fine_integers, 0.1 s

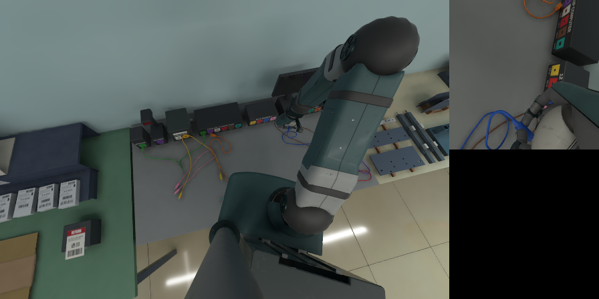R 483 -27 131, 15 -60 -79, 14 80 -58, 0, tips 18 35 106, 19 56 108, 6 45 63. Base. Head 15 69. Camera -6 187 903, 35 9 -93, 25 -97 0
48323,-2666,13069,1339,28017,-9285,13,1800,3523,10630,1899,5593,10798,637,4478,6269,0,0,0,2577,12004

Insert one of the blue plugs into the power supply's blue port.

48652,-925,11452,-720,27554,-9240,0,1913,4814,9994,2128,4280,9930,637,4456,6290,1,0,-5,2549,12004
